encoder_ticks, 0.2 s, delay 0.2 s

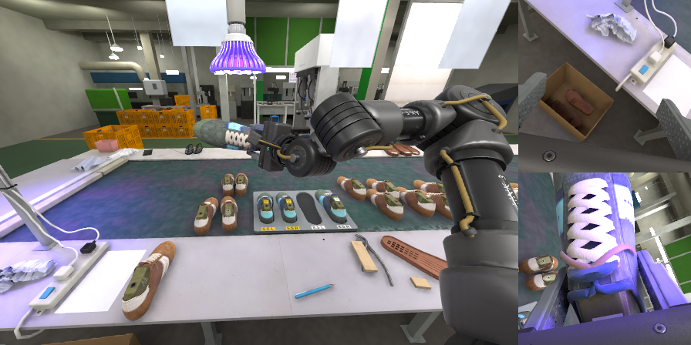R joints 129 44 -96 135 -71 -51 -90, 584 -218 442, 98 16 -7, 10 -20 98, 63. L joints 45 104 -21 140 -66 -15 -35, 429 511 272, 77 11 -62, 18 -98 5, 110. Torso joints 686. Base. Head -24 26. Camera 135 -38 578, 82 -36 -44, -41 -91 0
3515,2551,951,3579,1242,1471,1027,63,2563,3236,1808,3636,1300,1882,1651,110,686,0,0,2048,1776,2345

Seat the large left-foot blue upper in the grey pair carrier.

3563,2532,779,3536,1243,1472,1248,53,2565,3237,1804,3638,1302,1879,1651,110,687,0,0,2048,1776,2345
